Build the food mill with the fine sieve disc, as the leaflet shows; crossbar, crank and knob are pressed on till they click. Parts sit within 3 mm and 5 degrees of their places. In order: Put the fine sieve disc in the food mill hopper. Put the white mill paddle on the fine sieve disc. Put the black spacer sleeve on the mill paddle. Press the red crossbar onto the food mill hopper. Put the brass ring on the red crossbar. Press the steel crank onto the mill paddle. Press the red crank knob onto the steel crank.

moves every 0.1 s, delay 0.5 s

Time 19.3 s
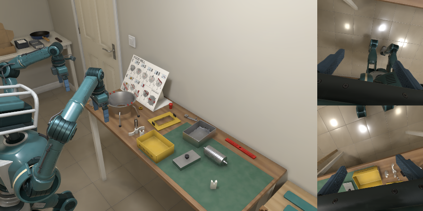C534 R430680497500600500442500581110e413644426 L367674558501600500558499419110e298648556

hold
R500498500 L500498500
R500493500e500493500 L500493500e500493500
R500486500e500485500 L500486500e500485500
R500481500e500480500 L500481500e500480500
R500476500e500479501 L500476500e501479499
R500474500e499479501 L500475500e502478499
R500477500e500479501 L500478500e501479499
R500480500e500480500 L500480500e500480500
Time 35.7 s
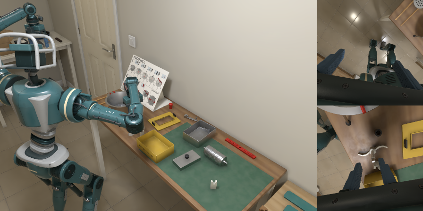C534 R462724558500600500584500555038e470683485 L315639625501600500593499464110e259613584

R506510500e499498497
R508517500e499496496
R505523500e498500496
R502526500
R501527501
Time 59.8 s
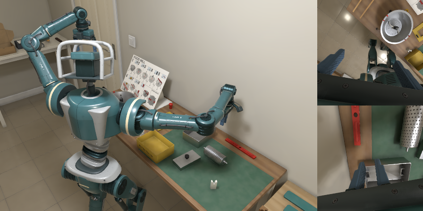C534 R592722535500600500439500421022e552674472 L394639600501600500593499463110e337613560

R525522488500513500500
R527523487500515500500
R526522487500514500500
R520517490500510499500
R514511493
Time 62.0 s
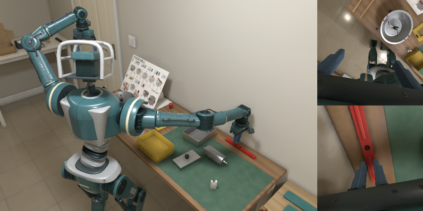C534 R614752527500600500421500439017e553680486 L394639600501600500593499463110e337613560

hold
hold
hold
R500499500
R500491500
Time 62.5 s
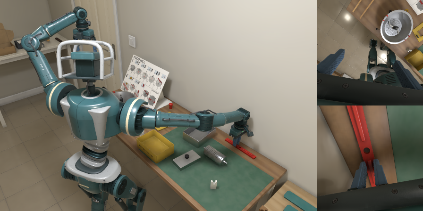C534 R614756527500600500421500439017e553681487 L394639600501600500593499463110e337613560

R500480501
R497467501
R492459503500498500500
R480459507500496500500
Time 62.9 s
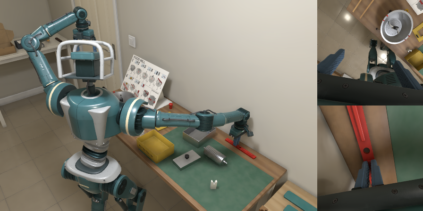C534 R614756527500600500421500439007e553681487 L394639600501600500593499463110e337613560

R468463512500493500500
R460469515500489501500
R456475517499485501500
R454479518499481501500
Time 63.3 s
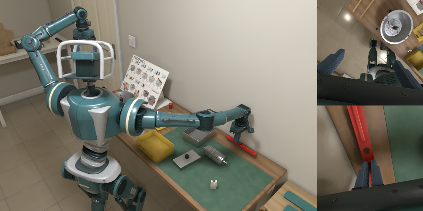C534 R613745528500600500421500438007e553677482 L394639600501600500593499463110e337613560

R453481518500477501500
R452483518500473501500
R452484519500470501500
R451486520500468501500e500494506
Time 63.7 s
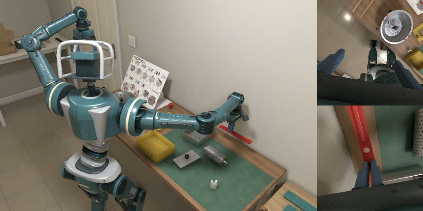C534 R598730533500600500430500428007e552675473 L394639600501600500593499463110e337613560

R450487520500466501500e501493509
R451487519500466500500e501491512
R451488519500466500500e502492516
R450489519500466501500
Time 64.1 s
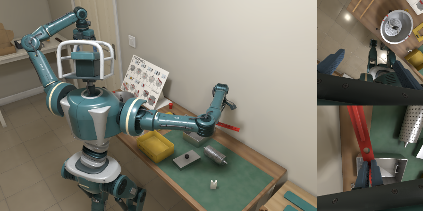C534 R578721541501600500461500408007e552675471 L394639600501600500593499463110e337613560

R450490519499466501500
R451490519500466500500
R450491519500466500500
R450492519500466501500
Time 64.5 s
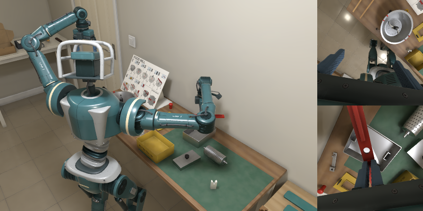C534 R559716549501600500504500400007e552672474 L394639600501600500593499463110e337613560

R450492520500466501500e495486537
R450492520500467500500e493485538
R451493519500467500500e490487540
R451493519500467501500e487488541
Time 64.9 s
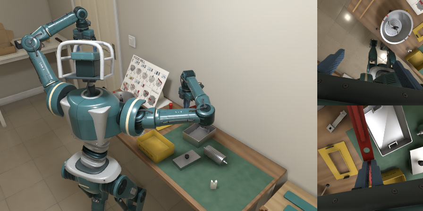C534 R535711558501600500559500419007e553667488 L394639600501600500593499463110e337613560

R451493520500467501500
R450494520500467500500
R450496519500467500500
R450496519501468501500
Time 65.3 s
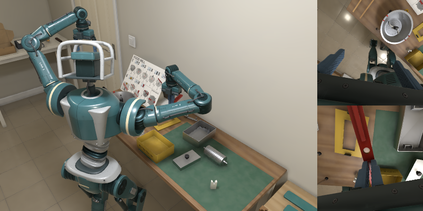C534 R515708566501600500589499454007e551663501 L394639600501600500593499463110e337613560

R451496519501470501500
R451497520500473500500e467493538
R450498520500477500500e464493536
R450498519501481500500
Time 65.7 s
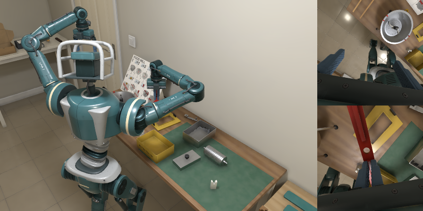C534 R490705576501600499600499510007e541657525 L394639600501600500593500463110e337613560

R450500519501484500500
R452503519500489500500
R457505518500493501500
R468508513501496501500
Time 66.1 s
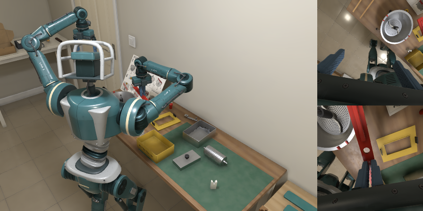C534 R471703583500600499588500548007e531655538 L394639600501600500593500463110e337613560

R481509508
R492506504
R498502501
hold
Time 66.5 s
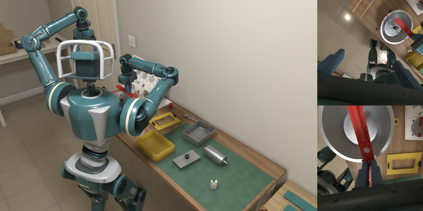C534 R447704593501600499573500568007e509655555 L394639600501600500593499463110e337613560

hold
hold
hold
R500500501
